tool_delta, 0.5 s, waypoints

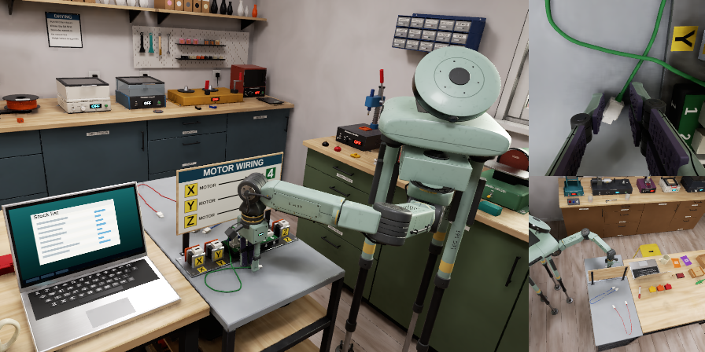R 20 678 975, 5 100 3, -59 1 81, 28. Base. Camera 704, 3 38 92, 100 -9 0

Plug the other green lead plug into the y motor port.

R502502501503492531500 B500500500
